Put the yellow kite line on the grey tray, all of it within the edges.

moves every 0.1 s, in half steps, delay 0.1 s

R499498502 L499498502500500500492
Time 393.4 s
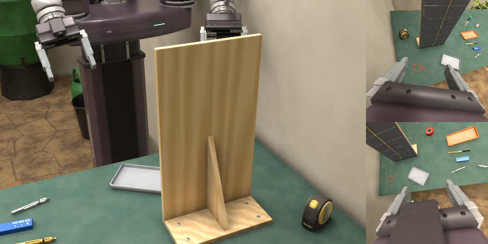C527 R433584484536577447410513457094e412474537 L526585508497565424400499503094e514484577

L495494490499498504500
L486488471500494508483
L474482448502490515500
L464474426501484523484
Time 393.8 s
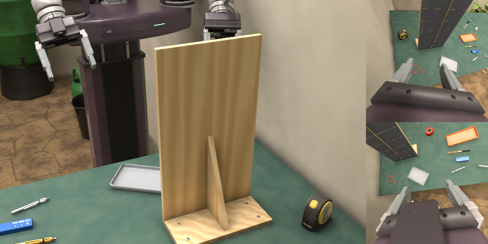C527 R433583484536577447410513457094e412474537 L524584503497565424400494499069e513484576

L459470414501482525500
L458468412500482527484
L460468412502482528500
L464470412502482528497
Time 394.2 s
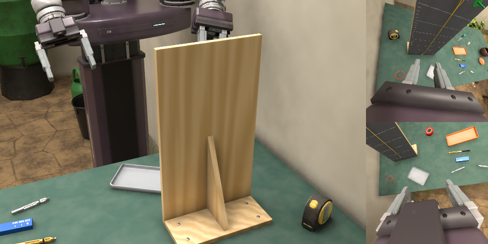C527 R433583484536577447410513457094e412474537 L515578484495565425404476486037e508484569

L467470408500482527500
L472472408501482525500
L478474416499484523500
L483476426500486521500
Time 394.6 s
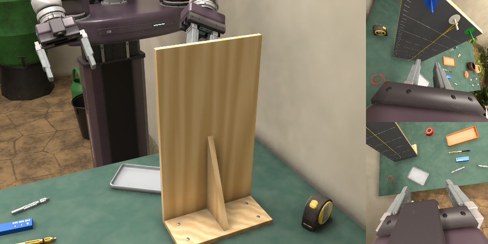C527 R433583484536577447410513457094e412474537 L508573464492566425413458473034e505486558

L490482445499488516500
L496486459498492512500
L499490477498496508500
L500494492
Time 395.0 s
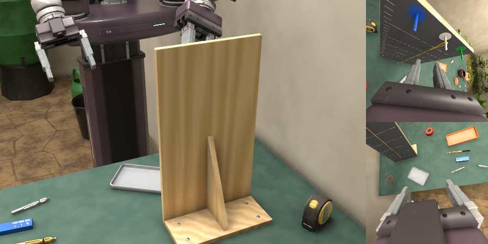C527 R433584484536577447410513457094e412474537 L506570452491565425421449466034e504489550

hold
hold
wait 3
L501496504
hold
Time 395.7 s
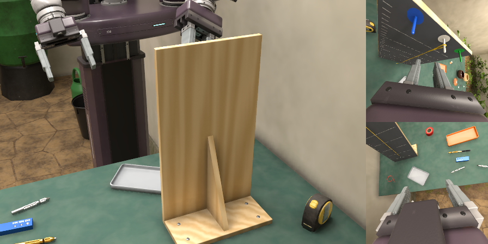C527 R433584484536577447410513457094e412474537 L506570451490564424421448466034e504489550

L501496504
hold
hold
L505498491
L506498479500498500500
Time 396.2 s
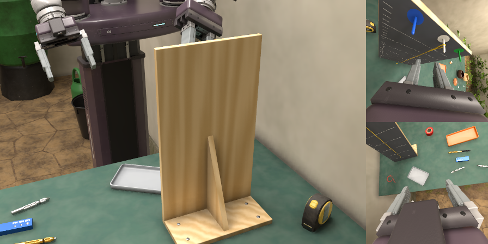C527 R433584484536577447410513457094e412474537 L506569452490564424421448466034e504489550

L509500471
L511498472
L511496478
L509496486
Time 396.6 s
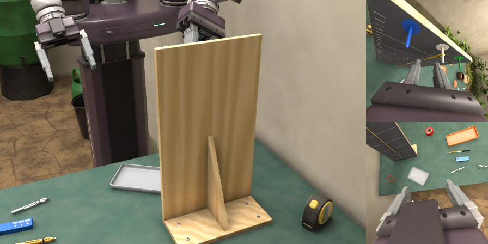C527 R433584484536577447410513457094e412474537 L508569446491565424422449465034e505492546

hold
hold
hold
L499498502500500500497
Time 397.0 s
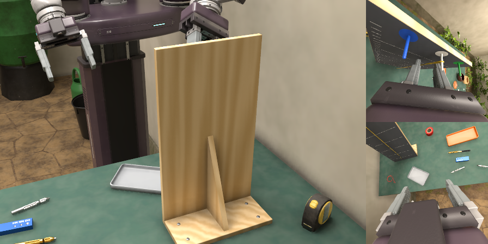C527 R433583484536577447410513457094e412474537 L509569444491565424422449465034e505494545

hold
L501498502500500500497
hold
L501498504500500500497
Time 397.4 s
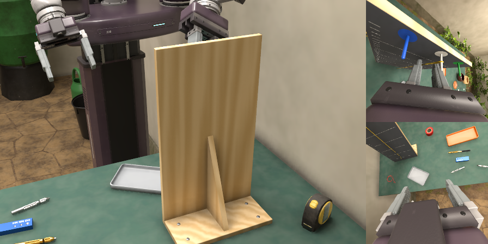C527 R433584484536577447410513457094e412474537 L509569443491565424422449465028e505494545

hold
L499498504500500500497
hold
L501498502500500500497
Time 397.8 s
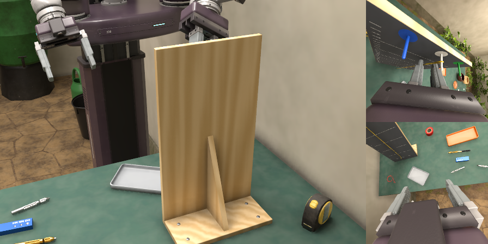C527 R433584484536577447410513457094e412474537 L509569444491565425422449465022e505494545

hold
L501498502500500500497
hold
L499498504498500499497
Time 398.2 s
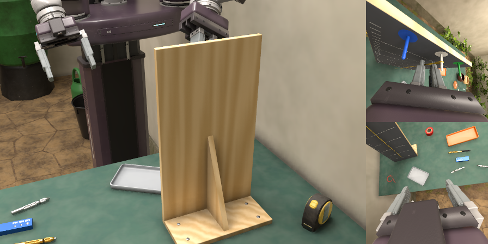C527 R433584484536577447410513457094e412474537 L509569443491565425422449465016e505494545

hold
L501498504500500500497
hold
L501498502500500500497
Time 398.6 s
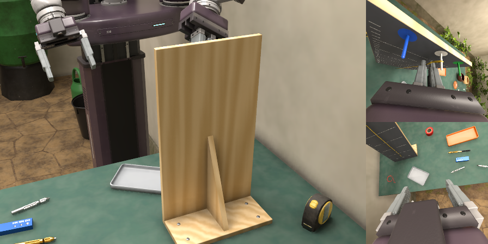C527 R433584484536577447410513457094e412474537 L509569444491565424421449465010e505494545

hold
L501498504500500500497
L501498504
hold
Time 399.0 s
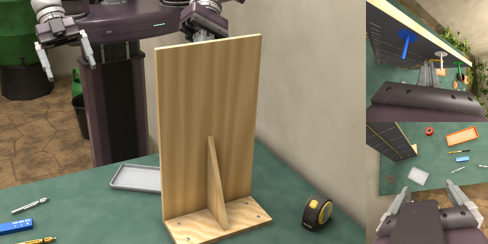C527 R433584484536577447410513457094e412474537 L509569444491565424421449465001e505493545

hold
hold
L497492510500500500508
L493486517
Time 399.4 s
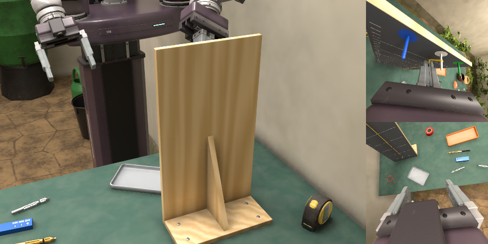C527 R433584484536577447410513457094e412474537 L509569444491565425421449465001e505494545

L490484524
L489486530
L486490531501506498500
L481496534504512493500
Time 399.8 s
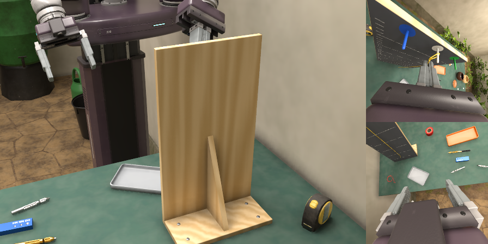C527 R433584484536577447410513457094e412474537 L507566448491565424421449465002e504489549

L472498535507518490500
L463500539510524488500
L455506538510526486500
L449512537509526486500
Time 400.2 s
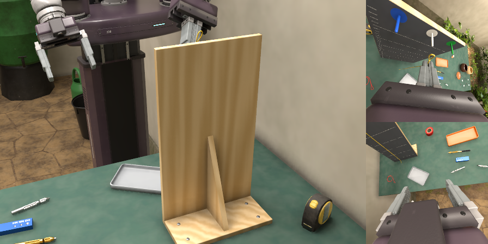C527 R433584484536577447410513457094e412474537 L501566455487569429414456474002e502485552

L446514532509526486500
L448516528510526486500
L450516527510526486500
L451516525509526486500
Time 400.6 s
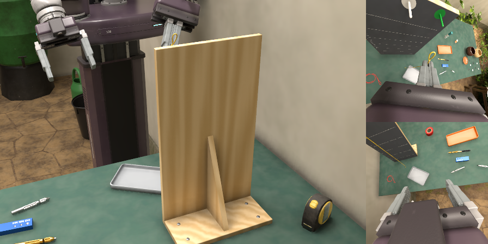C527 R433583484536577447410513457094e412474537 L490569461481575437406467488002e498483553

L456512522509526486500
L463508518509526486500
L475504513507520490500
L487502509506514494500
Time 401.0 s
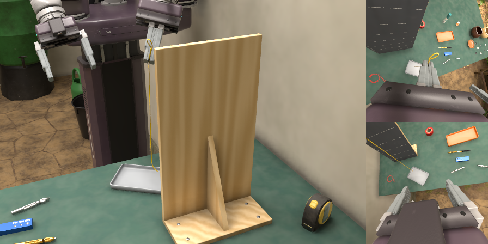C527 R433584484536577447410513457094e412474537 L480572465479582446403478506002e494484553

L494500506503508497500
hold
L501498502
hold
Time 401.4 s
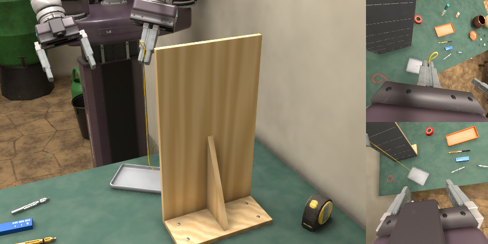C527 R433584484536577447410513457094e412474537 L478573466478584450402481512002e494484553

hold
hold
hold
hold
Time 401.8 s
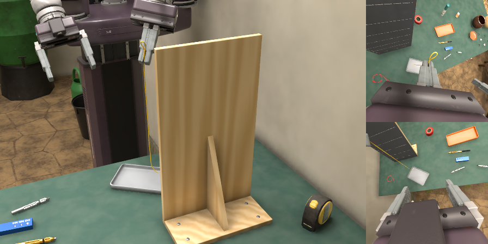C527 R433584484536577447410513457094e412474537 L479573466478584450402481512002e494484552

hold
hold
hold
hold
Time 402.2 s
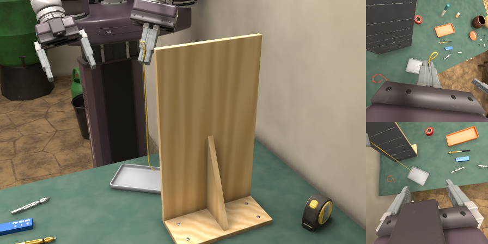C527 R433584484536577447410513457094e412474537 L479573466478584450402481512002e494484552

hold
hold
hold
hold
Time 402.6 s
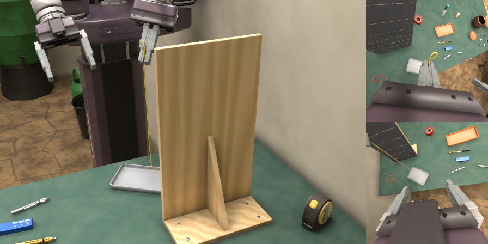C527 R433584484536577447410513457094e412474537 L479573466478584450402481512002e494484552

hold
hold
hold
L501500504500500500509
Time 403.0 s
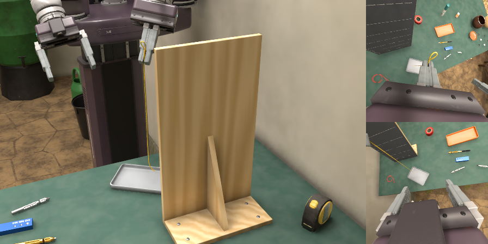C527 R433584484536577447410513457094e412474537 L479573466478584450402481512002e494484552

L501516504
L500532506
L498540508
L493542508
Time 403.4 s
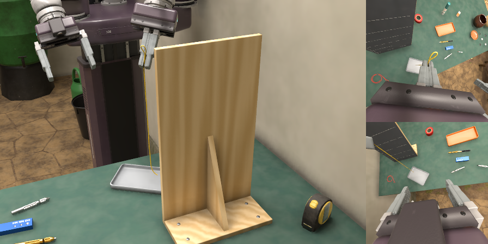C527 R433584484536577447410513457094e412474537 L479576467478584450403481512002e494486551

L482542511
L469542513
L458540514
L456542514
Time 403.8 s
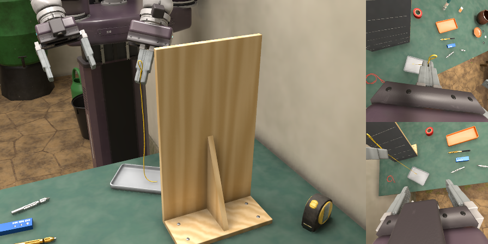C527 R433584484536577447410513457094e412474537 L474586468478584450403481512002e491490548

L463542512
L474540511
L494540506
L514540502
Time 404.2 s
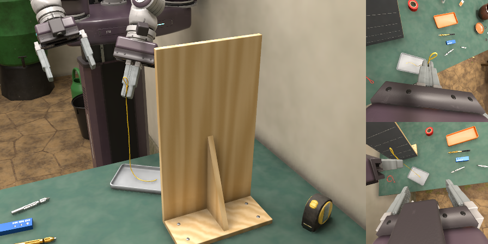C527 R433584484536577447410513457094e412474537 L466596470478584450402481512002e486495545

L534540498
L546538493500498500500
L550540492
L550540492
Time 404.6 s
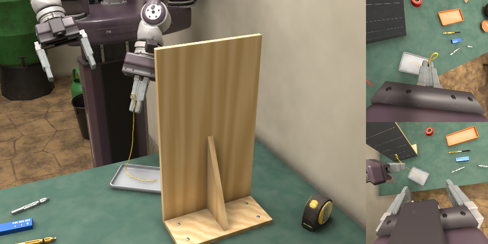C527 R433583484536577447410513457094e412474537 L472605470478584450403481511002e489503542

L544540495
L528540498
L508542502
L488540505
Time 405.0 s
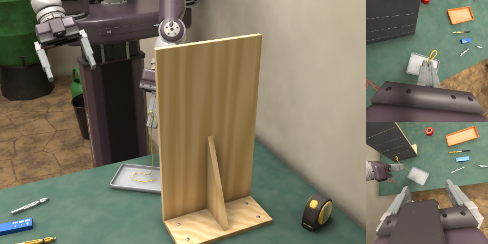C527 R433584484536577447410513457094e412474537 L481615468478584450403481511002e495511540

L468540509
L455540511
L452540514
L451540516
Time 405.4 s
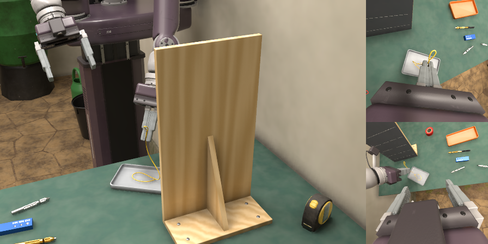C527 R433584484536577447410513457094e412474537 L475624469478584450402481511002e491520540

L461542517
L478542518
L500540515e499536504
L516540509
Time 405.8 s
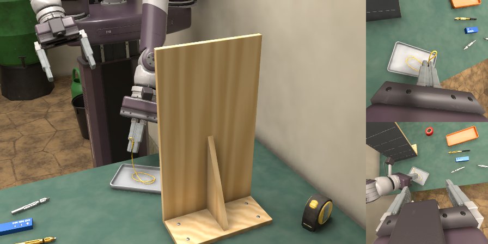C527 R433584484536577447410513457094e412474537 L467634472478584450402481511002e486529542

L535540502
L544538499
L531522501
L512506502
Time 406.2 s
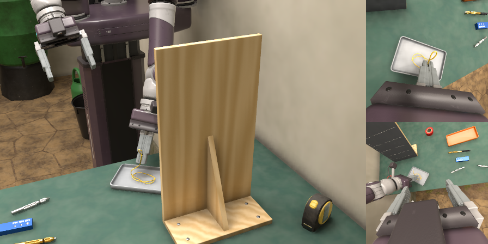C527 R433583484536577447410513457094e412474537 L473643473478584450402481511002e489537541

hold
hold
hold
L502506499509502499500
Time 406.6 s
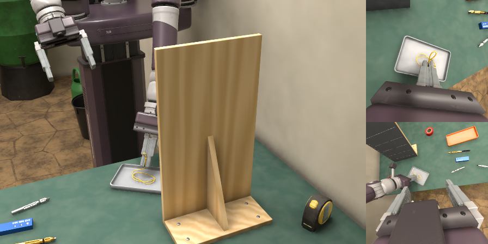C527 R433583484536577447410513457094e412474537 L474644473478584450402481511002e490538541

L502514499515504498500
L502516499515504498500
L502510501511502497522
L501502502507500498500
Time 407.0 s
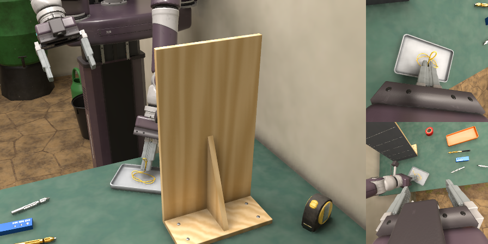C527 R433584484536577447410513457094e412474537 L475647472478588458402481511002e490537533

L501496502502500501500
hold
L500494500
L500480500498500501500
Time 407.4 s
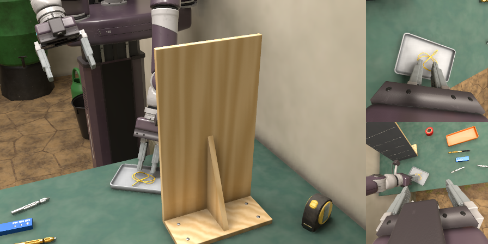C527 R433583484536577447410513457094e412474537 L475647472478589461402481511024e490536531

L501460502496500501540
L500436508494498500540
L497420518492498500540
L496420534491498501537
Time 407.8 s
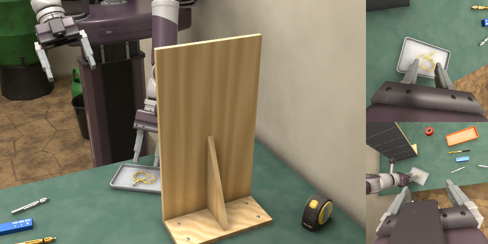C527 R433584484536577447410513457094e412474537 L475639472478588458402481511057e490529534

L493432550491500501500
L492444552494500500500
R501498502 L494458548496500501500
L495470538498500501500
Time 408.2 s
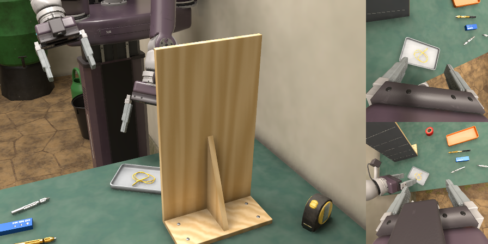C527 R433584484537577447411513457094e412474537 L474624480478585452402482511094e490517546

L496480528498500501500
L499490516
L500496508
hold
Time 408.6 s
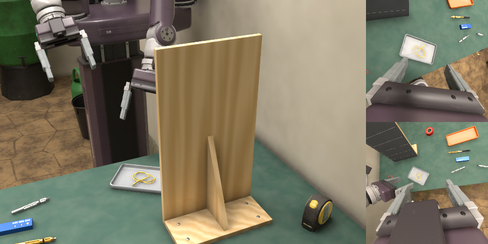C527 R433584484536577447411513457094e412474537 L473620486478584450402481512094e490513553

hold
hold
L501498502
hold
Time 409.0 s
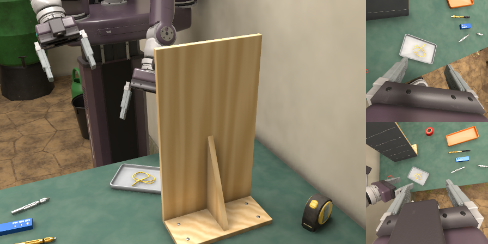C527 R433584484536577447410513457094e412474537 L473619486478584450402481511094e490513553

hold
hold
hold
hold
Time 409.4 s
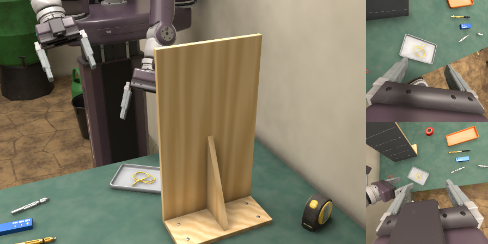C527 R433584484536577447410513457094e412474537 L473619486478584450402481512094e490513553

done
